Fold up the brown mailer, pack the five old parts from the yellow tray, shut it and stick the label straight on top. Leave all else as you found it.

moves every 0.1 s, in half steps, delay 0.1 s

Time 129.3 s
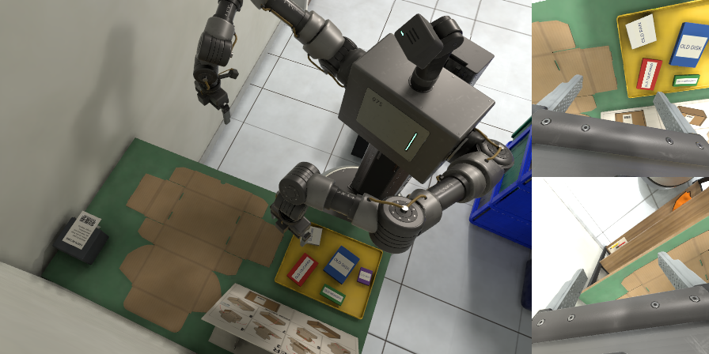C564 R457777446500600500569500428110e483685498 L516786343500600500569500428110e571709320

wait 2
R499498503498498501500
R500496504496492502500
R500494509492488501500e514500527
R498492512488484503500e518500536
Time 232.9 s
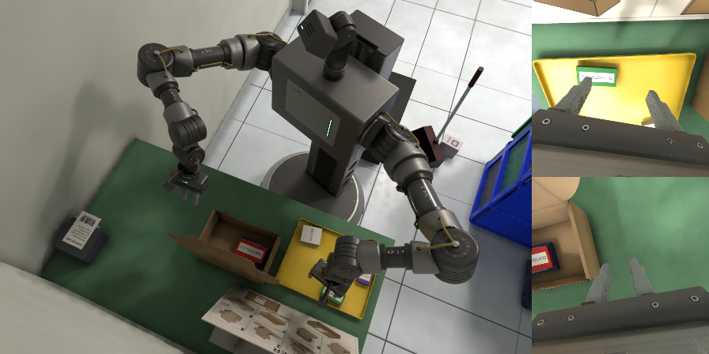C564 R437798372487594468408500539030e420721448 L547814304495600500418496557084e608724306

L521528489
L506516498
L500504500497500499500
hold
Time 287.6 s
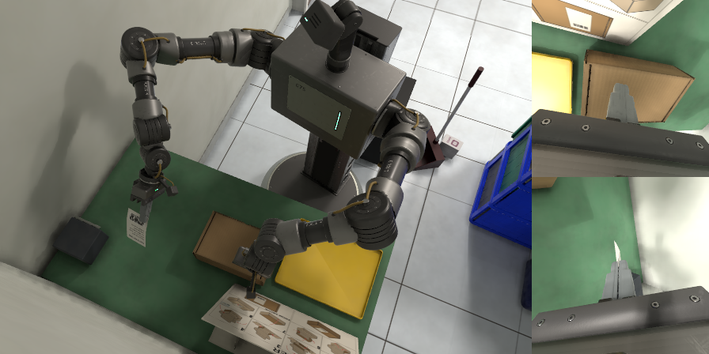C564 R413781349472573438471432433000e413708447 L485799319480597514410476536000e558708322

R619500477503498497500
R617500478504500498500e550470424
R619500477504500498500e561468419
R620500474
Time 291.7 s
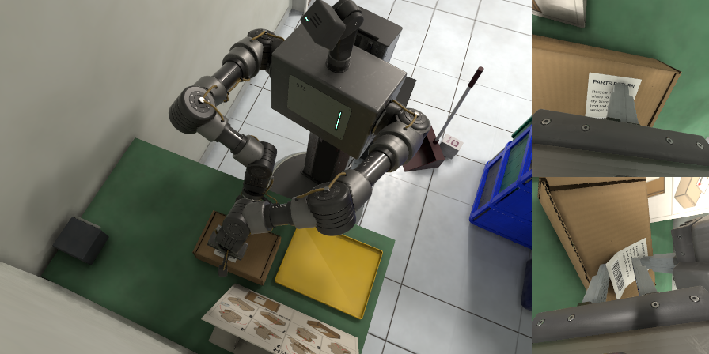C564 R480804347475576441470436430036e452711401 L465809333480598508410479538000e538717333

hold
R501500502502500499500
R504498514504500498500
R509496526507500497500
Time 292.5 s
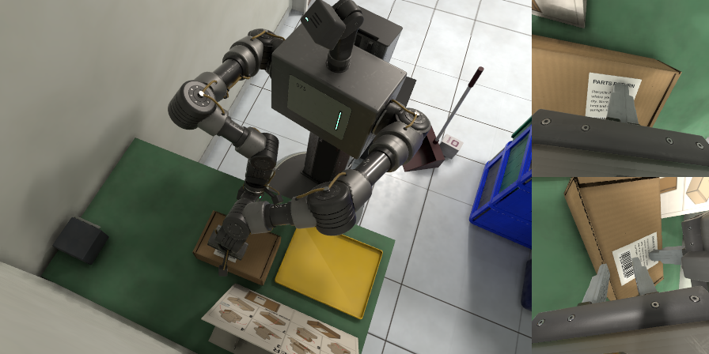C564 R483802357478582448468443424036e452706403 L465809333480598508410479538000e538717333

R472466560518500492500
R456458565520500491500
R450452565518500492500
R451454563518500492500
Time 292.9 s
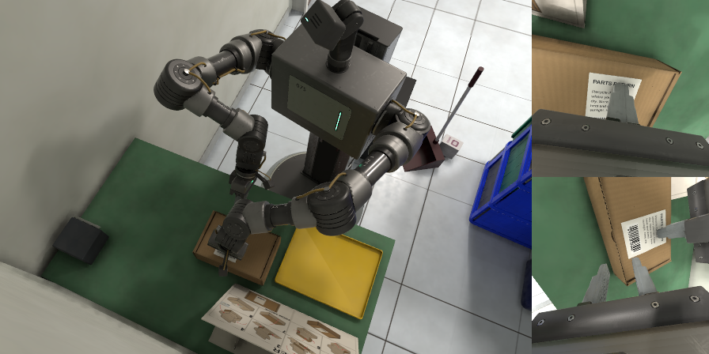C564 R475794370482589458466454418036e441697416 L465809333480598508410479538000e538717333

R463464551517500493500
R474476535511500495500
R486488517506500498500
hold
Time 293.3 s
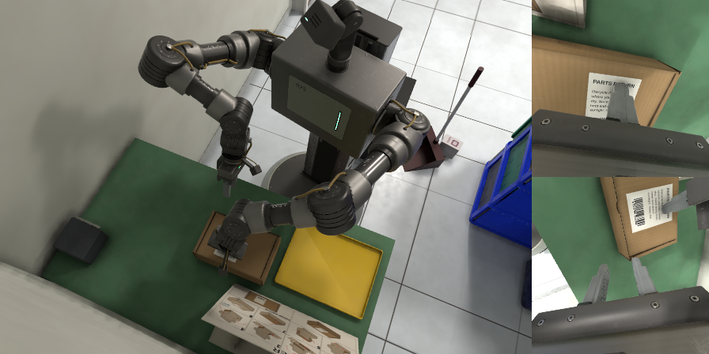C564 R469788378485593465464462415036e433693426 L465809333480598507410479538000e538717333

hold
hold
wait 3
R497500497
hold
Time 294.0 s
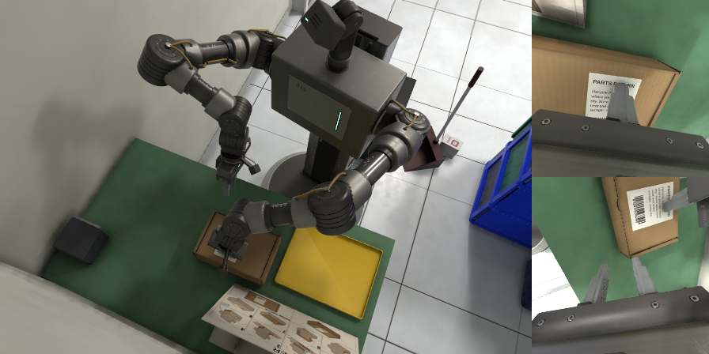C564 R469788377485593465464462415036e433693426 L465809333480598508410479538000e538717333

hold
hold
L502496499
L503482503
L510478524e509474500
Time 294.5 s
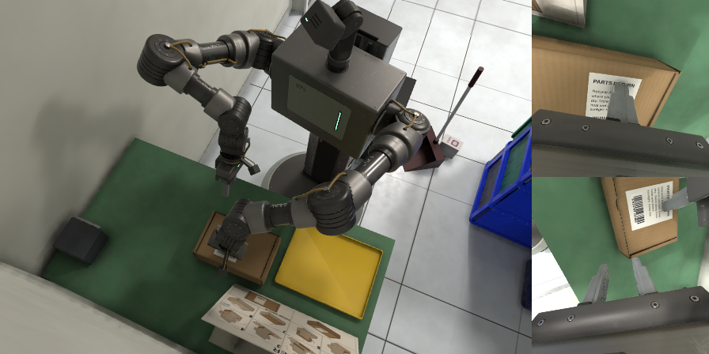C564 R469788377486593465464463415036e433693427 L466808333480598508410479538000e538716333

L519482544e513472499
L522498545
L516512532
L507524517
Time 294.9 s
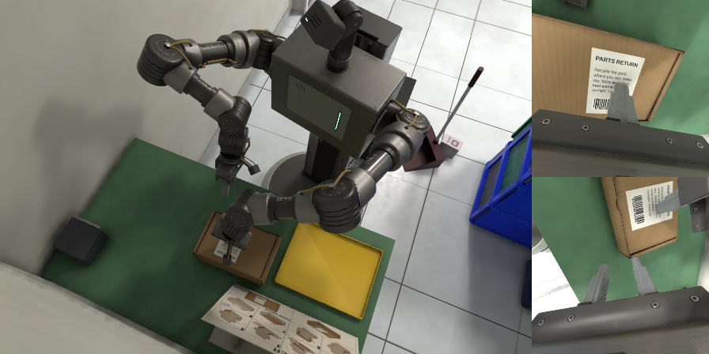C564 R469788377485593465464462415036e433693427 L469807341480598508410479538000e540713333

L502526506
L501518502
L500506500
L500494500
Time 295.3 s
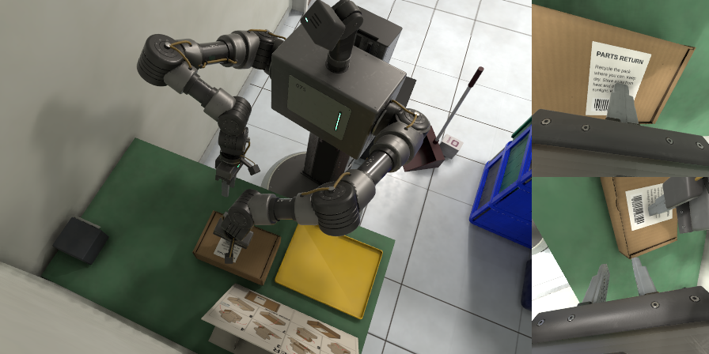C564 R469788377485593465464462415036e433693427 L469809342480598507410479538000e540714332

L502482506
L510478524
L521484543
L522498545
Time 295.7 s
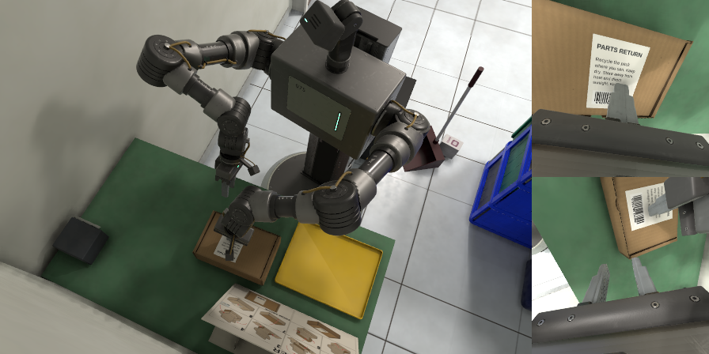C564 R469788377485593465464463414036e433693427 L471806347480598508410479538000e541711332

L514512533
L507524517
L502526506
L500518500
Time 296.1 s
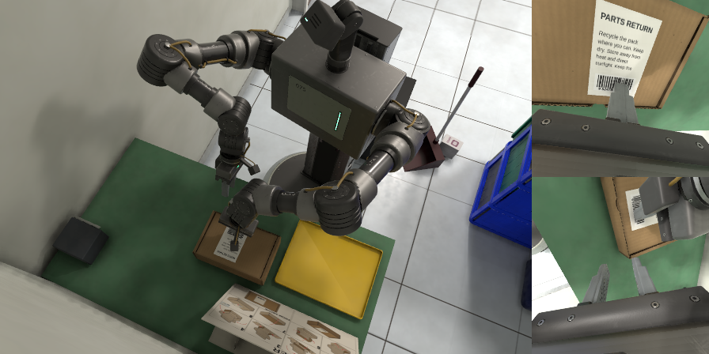C564 R469788377486593465464463415036e433693427 L473810351480598508410479538000e541713332

hold
hold
hold
R499502498502500499540 L500490500502500499540
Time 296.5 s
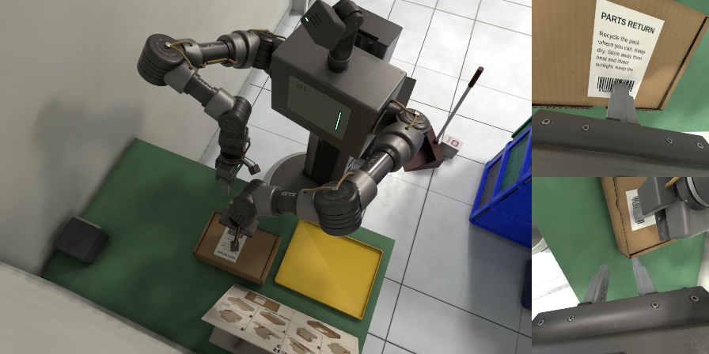C564 R469788377485593465464462415036e433693427 L473810351480598507410479538000e541713332

R500500500500500500540e504494500 L503468501502500499540e507472506
R500500500500500500540e504492500 L518442501500500500540
R501498502500500500534 L539428500500500500540
L568434501500500500540
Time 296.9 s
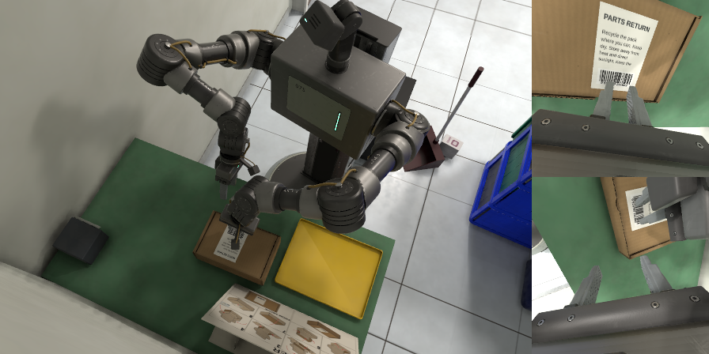C564 R469788377486593466464463414075e434692427 L476800351480598508410479538037e545705331

L592448501500500500540
L605458500500500500529
L607458501
L608460503e593460477
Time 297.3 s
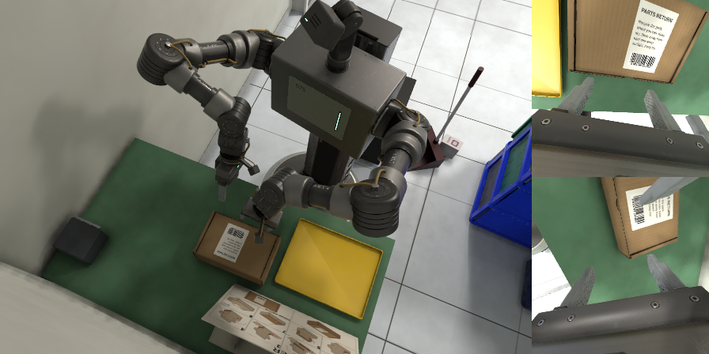C564 R469788377486593466464463414080e433692427 L496790352479598508410478538080e563697325

L604460503
L581468502
L557478501501500497500
L530490500
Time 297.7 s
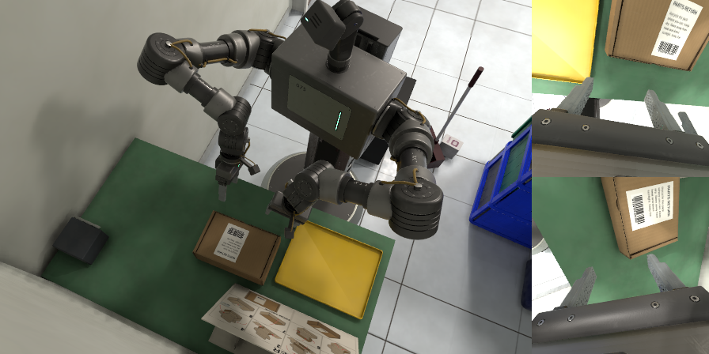C564 R469788377486593466464463414080e433692427 L513784352480598508410478538080e579691323

hold
hold
hold
hold
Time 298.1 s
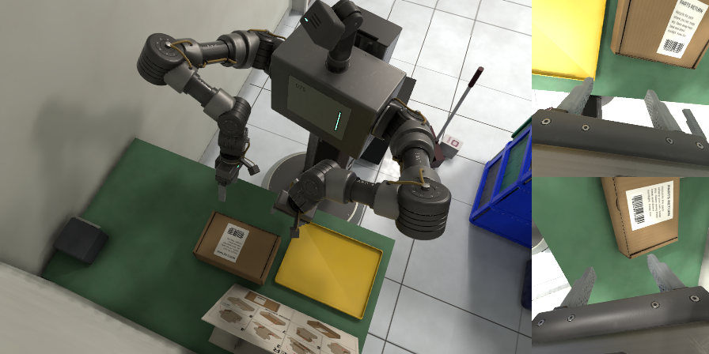C564 R469788377486593466464463414080e433692427 L514783352480598508410479538080e580690322

hold
hold
R501500502
hold
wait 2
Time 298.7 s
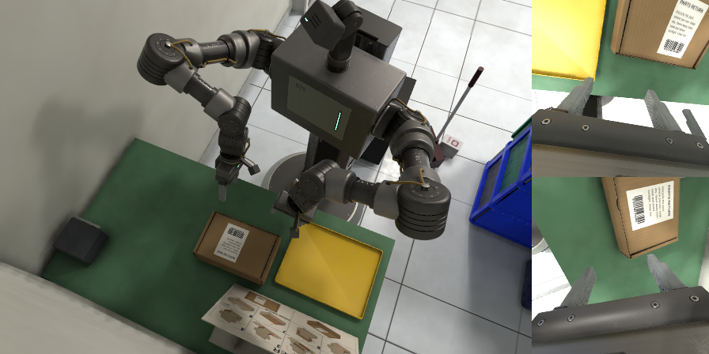C564 R469788377486593466464463414080e434692427 L514783352481598508410479538080e580690322

hold
hold
hold
hold
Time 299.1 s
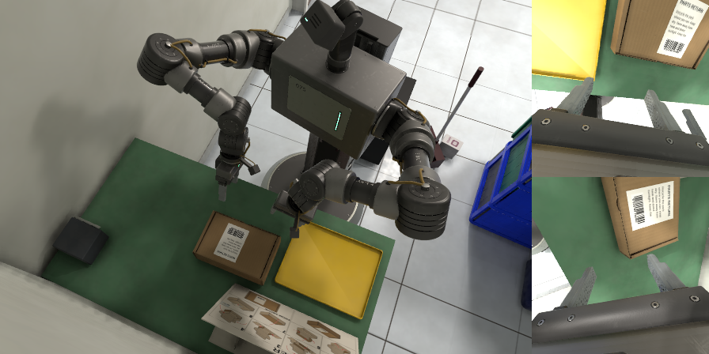C564 R469788377486593466464463414080e434692427 L514783352481598508410479538080e580690322

hold
hold
hold
hold
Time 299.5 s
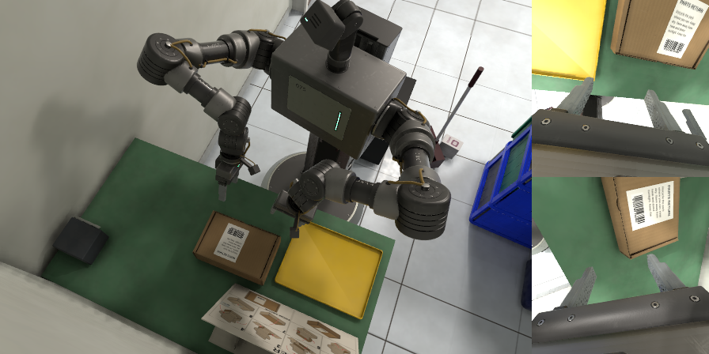C564 R469788377486593466464463414080e434692427 L514783352481598508410479538080e580690322

done
